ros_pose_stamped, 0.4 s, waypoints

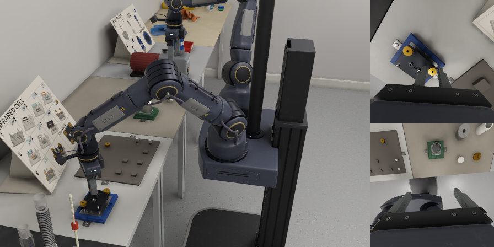R 329 -174 314, 0 0 -100, 0 -100 0, 110. L 476 415 47, 0 0 -100, 61 -79 0, 29. Base. Camera -25 1389 900, 17 -85 -50, -98 -20 1
right_pose: {position: {x: 0.3291, y: -0.1735, z: 0.3141}, orientation: {x: 1.000, y: 0.000, z: -0.001, w: 0.001}}
right_gripper: {position: 0.1100}
left_pose: {position: {x: 0.4763, y: 0.4149, z: 0.0466}, orientation: {x: 0.946, y: 0.323, z: 0.000, w: 0.002}}
left_gripper: {position: 0.0286}
base: {forward: 0.0000, left: 0.0000, turn_left: 0.000}

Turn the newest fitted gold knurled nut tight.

right_pose: {position: {x: 0.3292, y: -0.1736, z: 0.3140}, orientation: {x: 1.000, y: 0.000, z: 0.000, w: 0.000}}
left_pose: {position: {x: 0.4766, y: 0.4151, z: 0.0467}, orientation: {x: 0.698, y: 0.716, z: 0.000, w: 0.002}}
base: {forward: 0.0000, left: -0.0001, turn_left: 0.000}
